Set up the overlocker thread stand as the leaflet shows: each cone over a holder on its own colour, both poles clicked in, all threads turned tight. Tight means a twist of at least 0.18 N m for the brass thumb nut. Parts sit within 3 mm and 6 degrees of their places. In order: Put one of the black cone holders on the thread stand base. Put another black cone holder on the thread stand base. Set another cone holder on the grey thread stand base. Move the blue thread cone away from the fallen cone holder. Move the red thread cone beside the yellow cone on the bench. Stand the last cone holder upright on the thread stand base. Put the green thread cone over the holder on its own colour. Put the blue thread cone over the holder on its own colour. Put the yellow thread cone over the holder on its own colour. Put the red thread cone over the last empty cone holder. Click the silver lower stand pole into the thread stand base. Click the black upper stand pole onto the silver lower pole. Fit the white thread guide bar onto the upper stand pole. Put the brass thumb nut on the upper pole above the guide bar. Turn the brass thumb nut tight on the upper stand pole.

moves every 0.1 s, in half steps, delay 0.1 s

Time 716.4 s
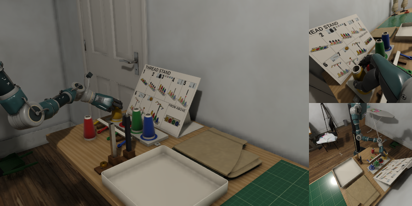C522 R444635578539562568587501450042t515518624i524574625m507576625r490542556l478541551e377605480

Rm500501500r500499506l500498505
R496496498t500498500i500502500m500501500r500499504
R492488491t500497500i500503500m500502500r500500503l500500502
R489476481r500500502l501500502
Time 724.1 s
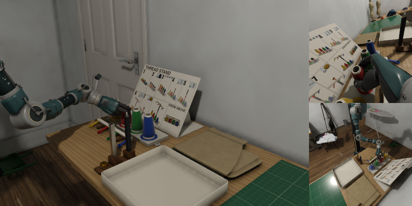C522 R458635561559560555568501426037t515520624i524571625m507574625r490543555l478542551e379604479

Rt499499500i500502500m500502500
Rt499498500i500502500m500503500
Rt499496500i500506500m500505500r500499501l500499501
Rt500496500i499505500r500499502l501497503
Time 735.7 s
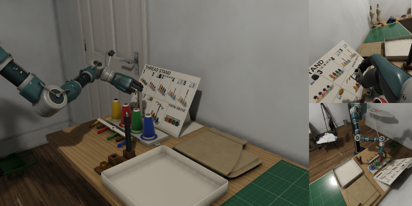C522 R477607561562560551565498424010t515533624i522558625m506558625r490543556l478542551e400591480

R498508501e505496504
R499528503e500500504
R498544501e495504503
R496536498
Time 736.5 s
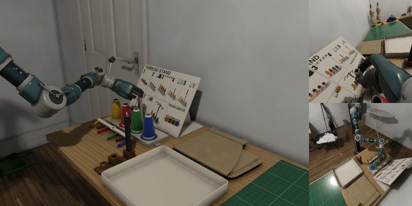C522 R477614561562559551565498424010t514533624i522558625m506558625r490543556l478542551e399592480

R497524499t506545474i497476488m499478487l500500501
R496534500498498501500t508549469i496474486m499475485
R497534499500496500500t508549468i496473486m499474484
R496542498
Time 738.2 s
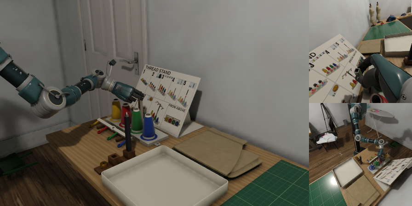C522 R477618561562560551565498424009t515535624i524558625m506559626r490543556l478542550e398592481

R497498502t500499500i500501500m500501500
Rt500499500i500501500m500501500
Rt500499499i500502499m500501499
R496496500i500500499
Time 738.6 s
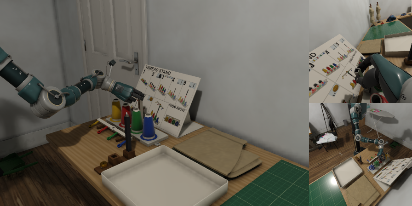C522 R477618561562560551565498424014t516532624i524561626m507561626r490543556l478542550e398592481

R487494489t500494500i500506500m500506499r500499502l500499501
R474490476t500491501i500511500m499511499r500500504l501498505
R457492455r500499504l501499504
R446494437502500499500i500504500m500504500r500497504l501498504
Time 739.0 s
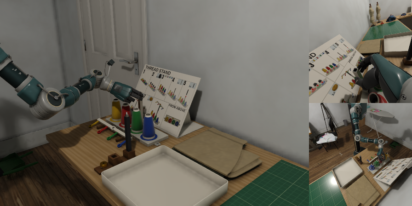C522 R474617559562560551565498424025t515527624i524567626m507567625r490543558l478540552e398593478

R441500423i500499500r500497504l501499504e486514413
R438504416501500497500m500498500r500499505e485506404
R439510413501500497500m500499500l500501503e480502403
R443512411503500498500r500500502l500500502e474496401
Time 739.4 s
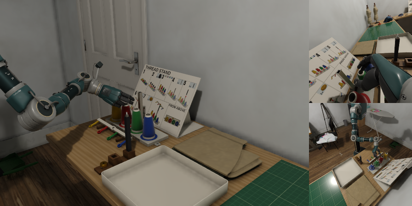C522 R463617544562559552565498424033t515523624i524571625m506571625r490540563l479539558e394596460

R451514406r500500501e475488399
R460514401e477478398
R470514399501500497500e460480401
R481514397t500501500e430492409
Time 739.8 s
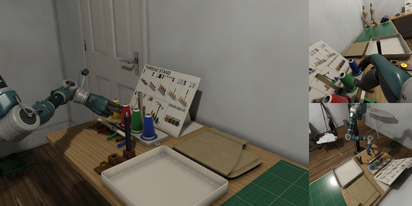C522 R452620524562558553565499424033t515523624i524570625m506571625r490540566l479539560e389594438

R493514395502500499500e420494415
R506512392e420488424
R516514393501500497500e422484435
R521514397e432480445
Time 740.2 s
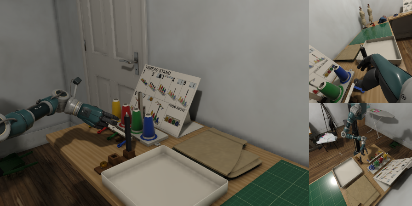C522 R452622502562557554566500425032t515523624i524570625m506571625r490540566l479539560e374591420

R522514408502500499500e448478456
R523514421502500499500e453488472
R520516447e470496488
R515514470
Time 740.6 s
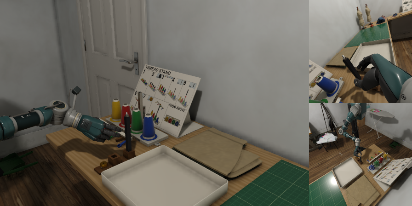C522 R457625482562555555566500425032t516524624i524570625m506571625r490540566l479539560e362588410

R510508489
hold
hold
hold
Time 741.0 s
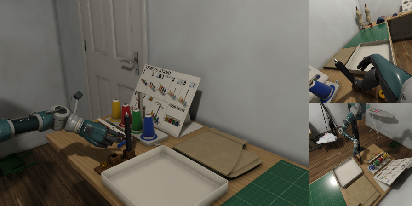C522 R459627478563555555566500425032t516524624i524570625m506571625r490540566l479539560e360587410

hold
hold
R498502504
hold
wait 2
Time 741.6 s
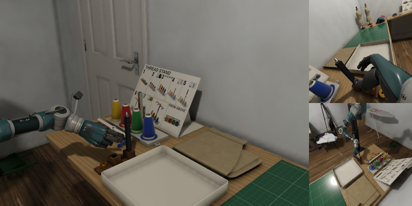C522 R459627478563555555566500425032t516524624i524570625m506571625r490540566l479539560e360588410

R508508509
R515520517
R523530528
R528538532e529524537
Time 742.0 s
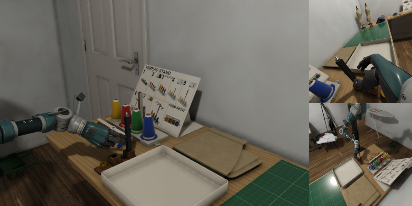C522 R462630480563555555566500425032t516524624i524570625m506571625r490540566l479539560e361589412

R527536530
R520530523t499503500i500497500m500497500e511524535
R514520515t499505500i500495500m500495500e504520530
R509514511t500505500i500495500m500495500
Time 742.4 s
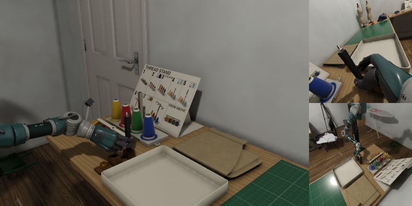C522 R467638486563555555566500425029t515525624i524569625m506569625r490540566l479539560e365595420

Rt500505500i500495500m500495500
R499502503t500504500i500495500m500495500
Rt500504500i500495500m500495500
Rt500504500i500495500m500495500
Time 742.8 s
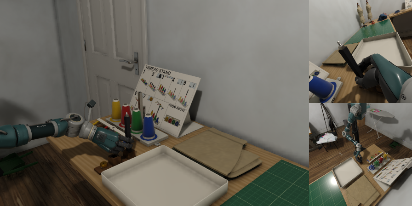C522 R468639487563555555566500425017t515531624i524562626m506563625r490540566l479539560e366596423

Rt500505500i500494500m500495500
Rt500505499i499497499m500498499
R498496501t501514495i498494497m500494497r500500498l500501498
R498484501t503524490i498490495m499490494r500500497l501500497
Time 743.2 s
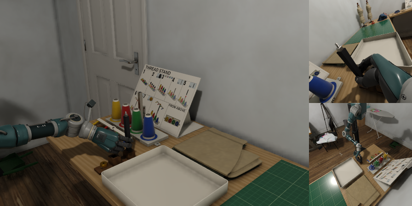C522 R468639487563555555566500425013t515532625i524560626m506560626r490540566l479539560e366596423

R499468498t503525489i498488495m499489494l501501497
R499448498t503525490i498487495m499488494r500500497l501501497e512484481
R498434501r500500497e517480478
R500424512t503524491l500500498e523480484
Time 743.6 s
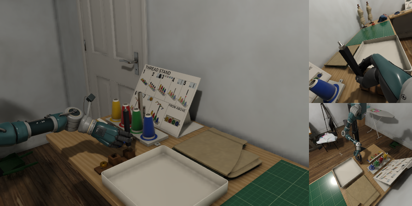C522 R468631487563555555566500425010t515534624i524559625m506560625r490540562l479540556e367594420

R501422525r500500497l500500498e530486496
R503424549e542496517
R507426568r500501497l500501498e552506537
R509434583e559510556
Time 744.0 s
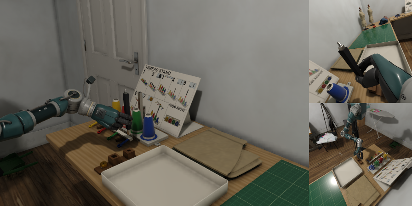C522 R469615494563555555566500425010t515534624i524559625m506560625r490540559l479540553e373592420

R509444590e560512569
R509450594500500500500i498487496r500501499l500501499e557512578
R510456596e555512586
R510460596e550508592
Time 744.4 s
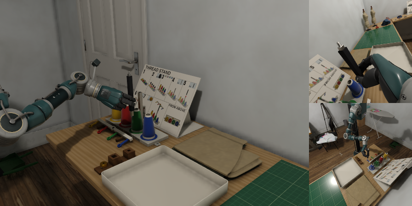C522 R471604513563556555566500425010t515534624i524559625m506560625r490541557l478541552e385595434

R510462596500500500500r499501499l500500499e544504595
R509464597e539498598
R509466597e533496599
R509466597500500500500e529492599
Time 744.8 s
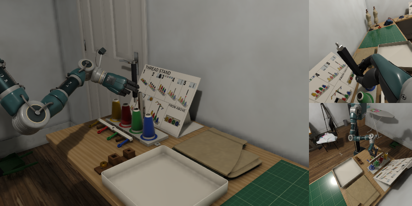C522 R474597535563556554566499425010t515534624i524559626m506560625r490542556l478542551e394596454

R509468597e524486600
R506472589e517482592
R505480579e510482580
R503492556
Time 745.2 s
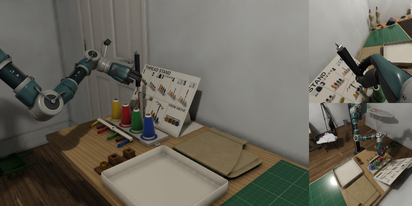C522 R476592555563556554565499424010t515534624i524559626m506560625r490542556l478542551e398593475

R502500534
R499500514
hold
hold
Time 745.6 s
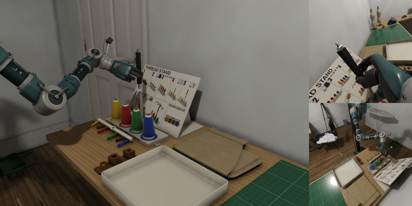C522 R477591561563556554565499424010t515534624i524559626m506560625r490542556l478542551e398591484

Rt504524490i497487495r500501500
hold
hold
R496498498
R495498496
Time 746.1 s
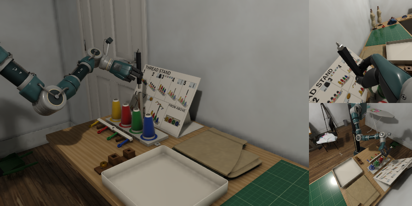C522 R477591561563556554565499424010t515534624i523559626m506560625r490543556l478542551e398592484

hold
hold
hold
R500500500502500499500
R501500502505500497500
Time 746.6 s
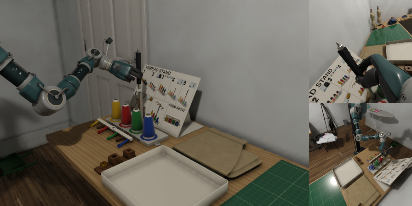C522 R477591561563556554565499424010t515534624i523559626m506560625r490543556l478542551e398592483

R500502500
R497506499
R497526499
R497544499
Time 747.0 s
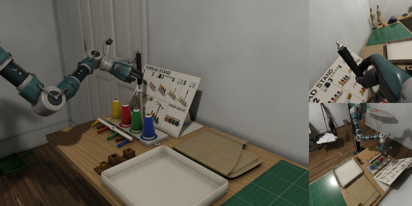C522 R477592561563554555565500424010t515534624i523559626m506560625r490543556l478542551e398592483

R497536499
hold
hold
hold
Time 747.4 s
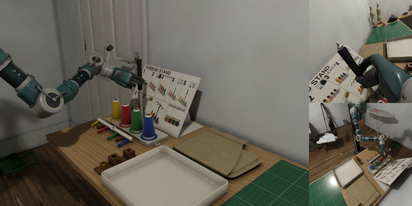C522 R477599562564554555565500424010t515534624i523559626m506560625r490543556l478542551e396594482

R496510498t506536482i497480491m499482491l501500501
R497522499t509547470i496474486m498476486e502500496
R497532499500498500500t508548469i495473486m497476486
R499534498500496500500t508549468m496475485
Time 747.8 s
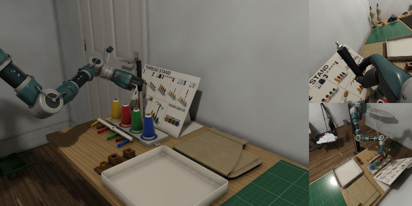C522 R477602561563554555565500424009t516534624i524558625m509559625r490543556l478542551e396594482

R496542498t508548469
R497554499t507548468
R497552502
R498544501
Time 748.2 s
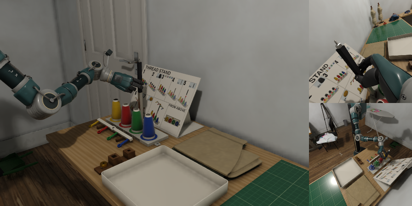C522 R477604561564551557567500426009t520535624i524559625m506559625r490543556l478542551e395594481

R499526503
R499508503
R499496503497502506500
R498486501498504504500
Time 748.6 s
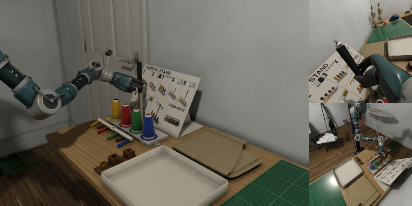C522 R477604561563553557567500426009t519535624i524559625m506559625r490543556l478542551e395595481

R498486501
hold
R497488499
hold
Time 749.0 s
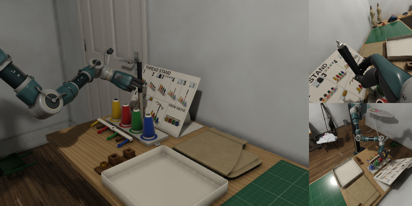C522 R477603561563555555566500425009t517535624i524559625m505559625r490543556l478542551e395594482

R497490499t504538480i496479491m500480490
R497492499t501514495i499492498m500493497
R497498499502500499500t501499500i501500500m501500500
Rt502499500i503501500m503501500
R497500499t501499499i501502499m501502499
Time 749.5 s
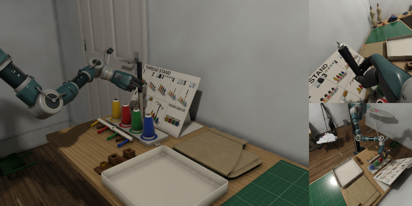C522 R477603561563554555566500425012t516534624i522560626m504560626r490543556l478542551e395594482

Rt501499499i501502499m501502499
R496498498t501495500i501505500m501505500r500499501l500499501
R486494488t499494500m501505500r500500503l500498504e504500486
R477494477t498496501m501503500r500499504l500499503
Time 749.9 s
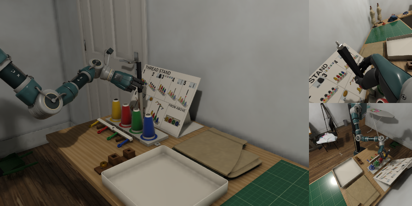C522 R477603561563554555566500425018t517530623i524563625m505563625r490543557l478541551e395595482

R472500468492492498500r500499503l501498503
R473506462484484496500t499500501r500497504l501499504
R478510462480478493500t500501500r500498504
R480514463477474493500t500501500r500499505l500501503
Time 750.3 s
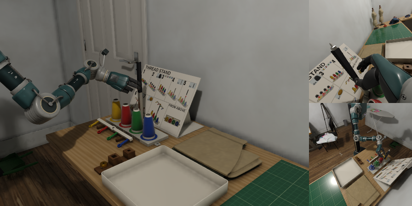C522 R472603555561557556570495429025t515526624i524566625m506566625r490541561l479539556e395596472

R484518465477474493500r500500502l500500502e517484423
R485520467477474493500r500500502
R488522468476474491500
R487524470474472492500
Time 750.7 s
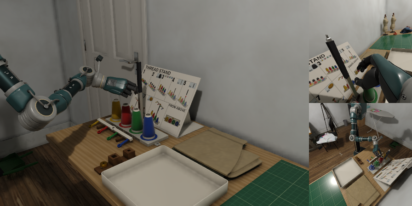C522 R469607548553563557581481445024t515527624i524566625m506566625r490540565l478539559e398593457

R485526471475472494500
R485528474477474493500
R484528477477474493500
R480528482475474494500e518462457
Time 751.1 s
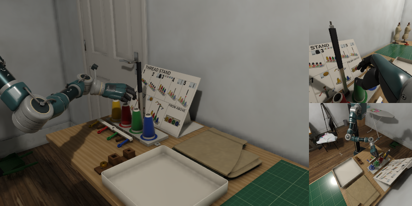C522 R466613542545570555589468467024t515527624i524566625m506566625r490540566l478539559e401588444

R476530486475474494500e519462465
R474532492477474493500
R471530498477474493500
R470528504474474492500
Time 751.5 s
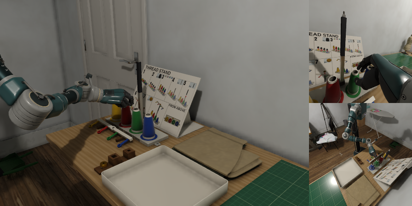C522 R462620538539577550591460491024t515527624i524566625m506566625r490540566l478539559e404581436

R468526509474472492500
R468526512477472493500
R469524514477474493500
R470524516477474493500
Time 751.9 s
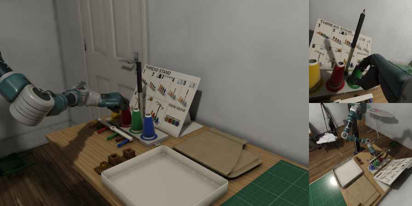C522 R455627539534584543588456517024t515527624i524566625m506566625r490540566l478539559e407577435

R471524517477474493500
R468526517475474494500
R468526517475474494500
R472526516477474493500
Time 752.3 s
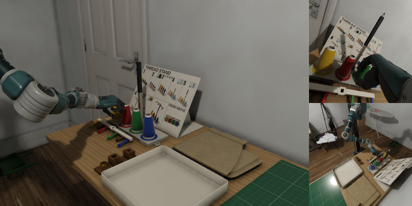C522 R449633543531589534580456541024t515527624i524566625m506566625r490540566l478539559e409575437

R478528513483478494500
R485524509486484496500e508496514
R489514504e508496509
hold
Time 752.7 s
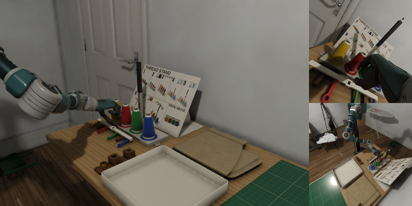C522 R444639545530592526570460559024t515527624i524566625m506566625r490540566l478539559e411574440

R497500499
hold
R497500499
R497510499
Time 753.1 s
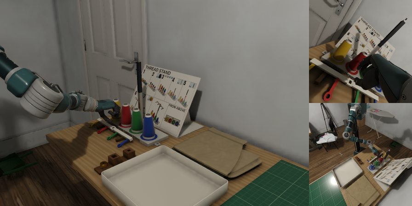C522 R444640545529592526570461560024t515527624i524566625m506566625r490540566l478539559e411574441

R497522499
R497538499
R496546500
R495544499
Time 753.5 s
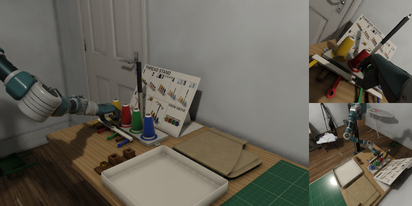C522 R444646545529592526570461560024t515527624i524566625m506566625r490540566l478539559e409577442

R496534498t500503500i500497500m500498500
R499524498t500505500i500495500m500496500
R497516499t499500500i500494500m500496500
Rt500501500i500498500m499500500
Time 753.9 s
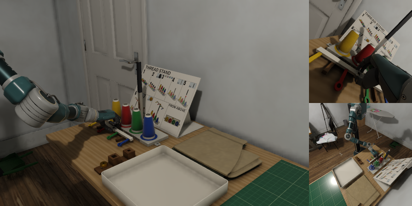C522 R444652545529592526570461560020t515529625i524564626m506565625r490540566l478539559e406582443

R496504498t501511497i499494498m500495498r500500499l500500499
Rt502523493i498490496m500491496r500500497l501500497
Rt503529489i497485494m500487494
Rr500500497l501501497
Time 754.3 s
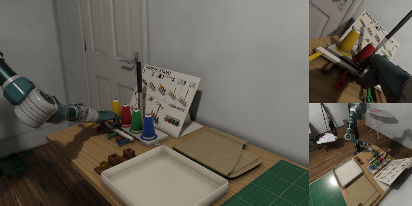C522 R444653545529592526570461560019t515531624i524564626m507564625r490540564l479539558e405583443

Rm499487494r500500497l501501497
R497498499i498485495
R497484499m499487495r500500497l500500498
R497466499
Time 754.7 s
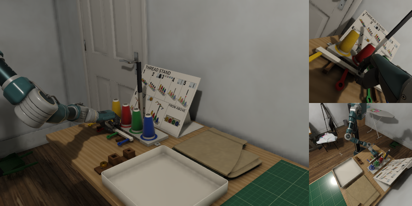C522 R443653545529592526570461560018t515531624i523563625m507563624r490540561l479540554e405583443

R498442497r500501497l500500498e528460488
R497426495498500501500
R502408499495500503500
R509396504494498506500r500501498l500501499
